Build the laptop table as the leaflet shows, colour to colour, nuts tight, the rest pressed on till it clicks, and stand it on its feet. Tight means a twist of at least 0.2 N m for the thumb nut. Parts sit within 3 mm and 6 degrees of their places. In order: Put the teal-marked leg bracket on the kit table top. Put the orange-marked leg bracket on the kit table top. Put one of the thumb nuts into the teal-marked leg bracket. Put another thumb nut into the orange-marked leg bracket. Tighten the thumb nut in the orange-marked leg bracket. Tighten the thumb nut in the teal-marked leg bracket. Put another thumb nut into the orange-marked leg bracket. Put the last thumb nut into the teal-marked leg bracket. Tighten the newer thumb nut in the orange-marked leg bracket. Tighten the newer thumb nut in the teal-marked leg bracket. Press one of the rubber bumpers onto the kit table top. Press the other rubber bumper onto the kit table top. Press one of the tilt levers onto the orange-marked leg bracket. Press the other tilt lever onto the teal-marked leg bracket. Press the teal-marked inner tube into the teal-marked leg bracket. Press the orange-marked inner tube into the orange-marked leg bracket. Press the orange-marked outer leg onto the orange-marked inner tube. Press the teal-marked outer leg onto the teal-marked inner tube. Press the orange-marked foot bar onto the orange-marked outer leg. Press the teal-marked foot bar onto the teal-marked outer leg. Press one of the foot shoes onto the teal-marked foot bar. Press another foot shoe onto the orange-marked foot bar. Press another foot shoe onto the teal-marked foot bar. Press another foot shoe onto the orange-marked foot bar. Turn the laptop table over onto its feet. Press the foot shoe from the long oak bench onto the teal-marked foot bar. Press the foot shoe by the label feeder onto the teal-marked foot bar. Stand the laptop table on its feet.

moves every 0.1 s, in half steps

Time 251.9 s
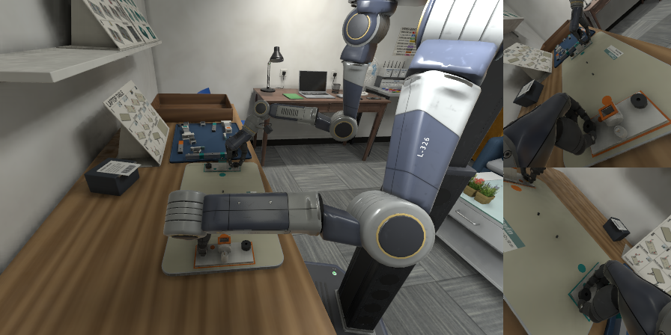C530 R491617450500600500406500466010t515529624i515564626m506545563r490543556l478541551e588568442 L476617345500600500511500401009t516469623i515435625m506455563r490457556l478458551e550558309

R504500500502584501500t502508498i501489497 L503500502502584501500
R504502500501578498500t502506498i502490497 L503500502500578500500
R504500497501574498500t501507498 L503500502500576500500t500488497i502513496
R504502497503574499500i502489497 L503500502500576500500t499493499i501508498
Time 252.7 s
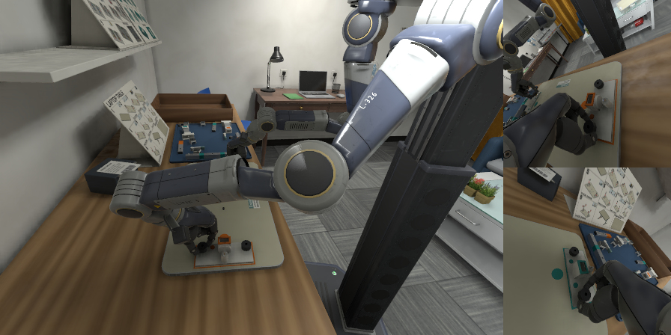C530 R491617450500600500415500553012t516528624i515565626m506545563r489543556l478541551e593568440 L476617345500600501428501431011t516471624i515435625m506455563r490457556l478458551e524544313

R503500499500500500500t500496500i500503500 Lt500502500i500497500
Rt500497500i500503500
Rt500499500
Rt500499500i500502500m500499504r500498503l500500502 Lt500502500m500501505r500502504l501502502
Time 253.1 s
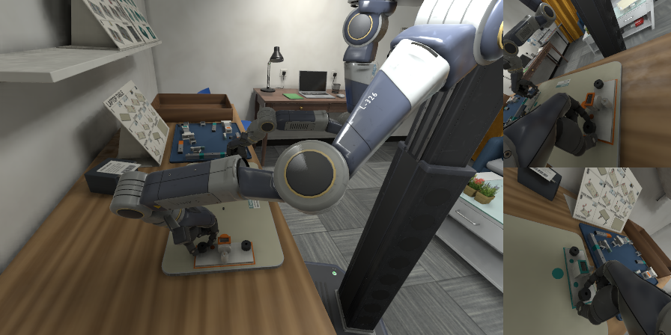C530 R491617450500600500415500553017t516525624i515569626m506545563r489543556l478541551e593568440 L476617345500600501428501431015t516473624i515432625m506455563r490457556l478458551e524544313

R502498501500488500500m500498507r501497504l500499503 L502496501500488500500i500499500m500501506r500501503l501502505
R503494499501458498500m500498507r500498506l501498506 L504492500500460500500t500502500m500500506r500502507l500501504e531516474
R503490499500434500500t499499501m500500506l500499503 L504490500500436500500m500500502r500500504l500501503
R502486501499426502500i500499500m500500505l500500502 L504488500500426500500m500500502r500500504
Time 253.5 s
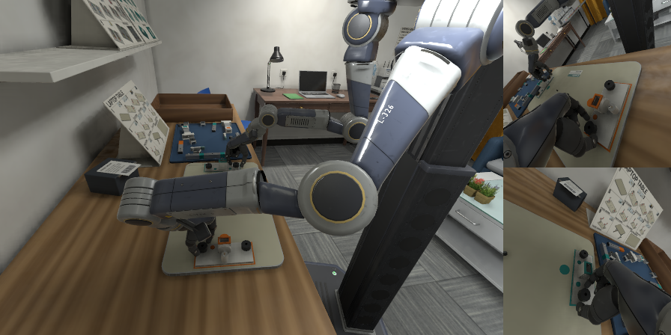C530 R491616450501600500402501520018t515524625i515571626m506543571r490540562l478540556e594567437 L476616345500600500456501410017t516475624i515430625m506456569r490459563l479461556e531548309

R503488502500424500500m500500502r500500502l500500502 L502488501500424500500m500500502r500500502l500500502
R501490503500422500500m500500502 L502490501500422500500m500499503r500500502l500500502
R501492503500414500500r500500502 L502492501500416500500m500500502
R502496501500400500500r500500502l501500502 L501496503500404500500m500500502r500501501l500500502e601550533
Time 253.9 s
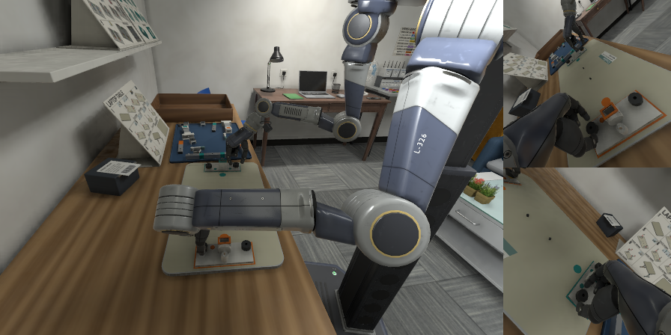C530 R491614450501600501406501467018t515524625i515570626m506543574r490540564l478540558e589568441 L476614345500600501510501400017t516475624i515430625m506456572r490459565l478461558e550558309

R502498501498388499500r500500502e425498582 L503498504500392500500m500500502r500501501
R502500501498384499500 L503498504498386499500
R504500505498386499500l500499501 L501498503498388499500m500500502
R503500502498394499500 L502498501499398502500l501500500
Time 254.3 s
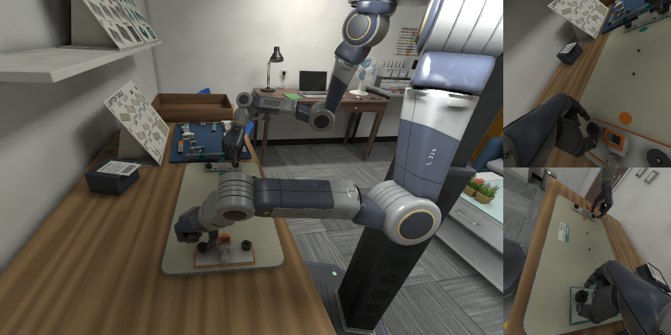C530 R491613450499600500474500403018t515524625i515570626m506543574r490540566l479539560e571566459 L476614345500600501587500450017t516475624i515430625m507456574r490460566l478461559e572568327

R502500501501402498500 L503500499497406501500
R503500499501412498500 L503504499498414499500
R503502499500422500500 L502506501498424499500
R503504499500428500500 L503508502498430499500
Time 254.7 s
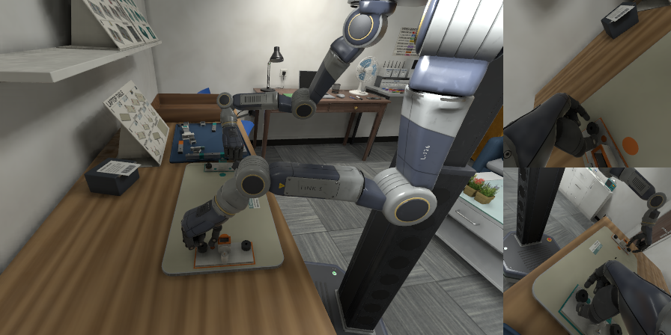C530 R491614450499600500539500408018t515524625i515570626m506543574r490540566l478539560e554557469 L476614345500600501599500512017t516475624i515430625m507456575r490460566l479461559e580568340

R502506501501430498500 L503510502498430499500
R502508501501428498500 L504512500498428499500
R501510498500428500500 L503512499500428500500t500501500e433494431
R501508498500446500500 L501510498500444500500t499502501
